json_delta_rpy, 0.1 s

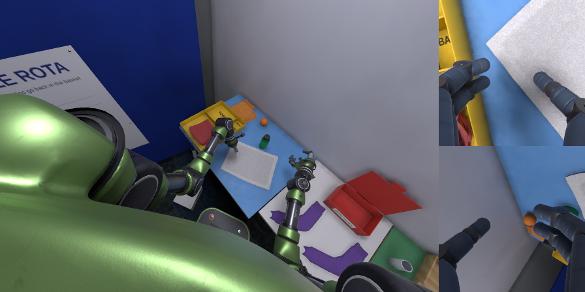R 617 -233 181, 80 13 -59, -56 54 -63, 49, tips 0 -34 145, 12 33 147, -12 32 146. L 585 145 94, 40 -6 -91, -69 -67 -26, 50, tips 0 34 146, 12 -33 146, -12 -33 147. Base. Camera 94 27 933, 45 21 -87, 42 -91 0

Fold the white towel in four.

{"right": {"position": {"x": 0.0, "y": -3.3, "z": -0.9}, "rotation": {"roll": 3.1, "pitch": -0.1, "yaw": -2.5}, "grip": 0.40}, "left": {"position": {"x": -1.5, "y": -0.2, "z": -0.4}, "rotation": {"roll": 0.5, "pitch": -0.2, "yaw": -1.5}}}
